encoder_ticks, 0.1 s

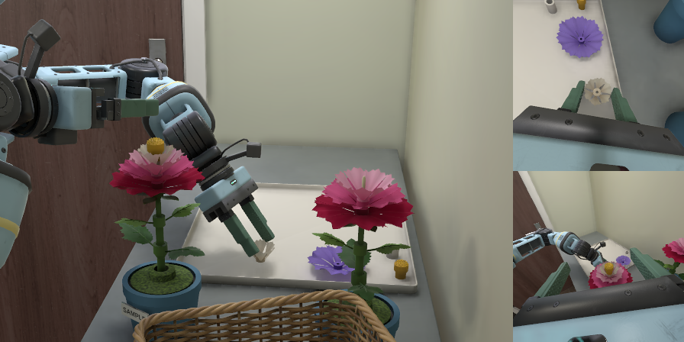R joints 94 35 -30 138 -109 65 21, 418 -35 352, 43 88 -21, 90 -42 10, 110. L joints 111 54 -88 118 -128 63 55, 572 200 56, 59 -19 -79, -31 -95 0, 49. Torso joints 362. Camera 741 -951 619, -14 93 -35, 99 15 0
3119,2446,1707,3617,809,2792,2288,110,3312,2660,1041,3392,592,2760,2668,49,362

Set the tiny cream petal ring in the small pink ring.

3114,2447,1706,3619,807,2790,2286,110,3362,2642,1059,3380,658,2791,2640,47,363
